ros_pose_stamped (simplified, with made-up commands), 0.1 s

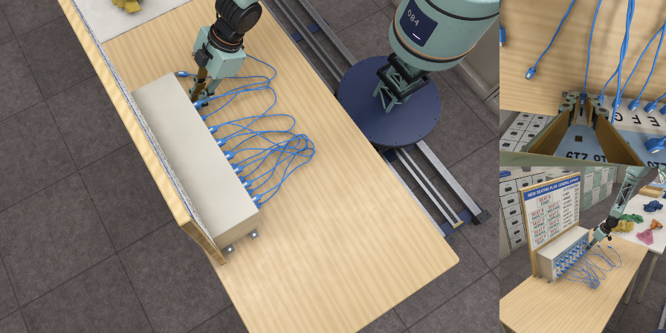R 881 -123 68, 49 0 -87, 0 100 0, 15. Camera 1017 463 1093, -15 -30 -94, -86 51 -2
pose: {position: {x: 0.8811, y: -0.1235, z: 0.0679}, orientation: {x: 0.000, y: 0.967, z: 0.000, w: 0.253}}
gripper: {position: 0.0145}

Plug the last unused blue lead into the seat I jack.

pose: {position: {x: 0.8812, y: -0.1233, z: 0.0688}, orientation: {x: 0.000, y: 0.965, z: 0.001, w: 0.261}}
gripper: {position: 0.0258}
